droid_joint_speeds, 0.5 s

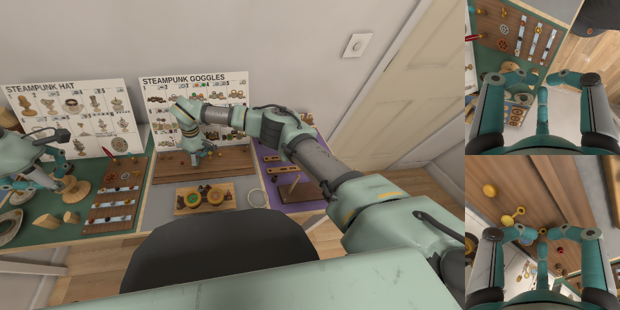R joints 75 -2 -87 65 -138 105 100, 531 75 830, 0 0 -100, -41 91 0, 18, tips 0 -17 133, 15 8 132, -14 8 132. L joints 106 77 -90 127 -122 125 -123, 346 373 1035, 0 1 -100, -65 -76 -1, 16, tips 0 15 133, 14 -8 133, -14 -8 133. Torso joints 360. Base. Head -8 52. Camera 100 -7 1387, 61 -9 -79, -14 -99 0

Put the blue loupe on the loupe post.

[-0.05, -0.01, -0.01, -0.04, -0.02, -0.05, 0.01, 0.87, 0.000, 0.000, 0.000, 0.000, 0.000, 0.000, 0.000, 0.000, 0.000, 0.00, 0.00, 0.00, 0.00, 0.00, 0.00, 0.00, 0.89, 0.000, 0.000, 0.000, 0.000, 0.000, 0.000, 0.000, 0.000, 0.000, 0.000, 0.000, 0.000, 0.000, 0.00, 0.00]
